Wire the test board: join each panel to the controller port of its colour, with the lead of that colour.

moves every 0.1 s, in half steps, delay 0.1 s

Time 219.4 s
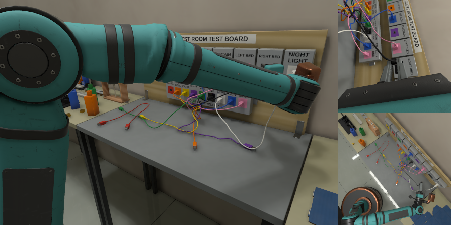C523 R576548431502504600497400504014

R555494559
R543496548502504500500
R530496533
R514496519
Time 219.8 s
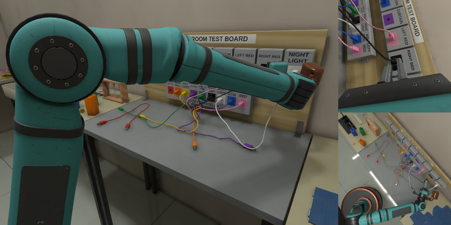C523 R586548440509501600501400501014

R507496508
hold
hold
hold
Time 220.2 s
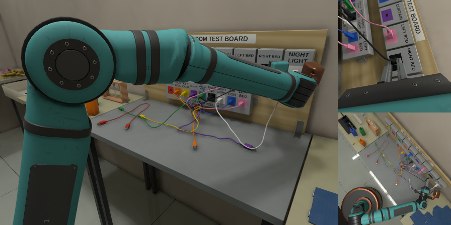C523 R588548443510501600501400501014

hold
hold
hold
hold
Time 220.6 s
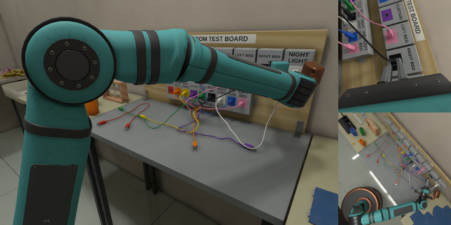C523 R588548443510501600501400501014

R498498502
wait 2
R502496509
R509496516
R514496521500498500500
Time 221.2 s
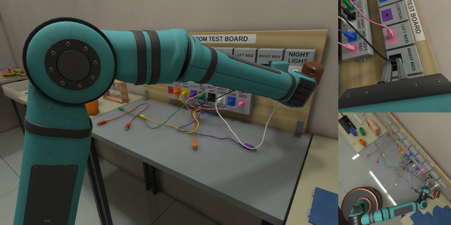C523 R588548444510501600501400501014

R514498521
R511498517
R508496512
R504498509
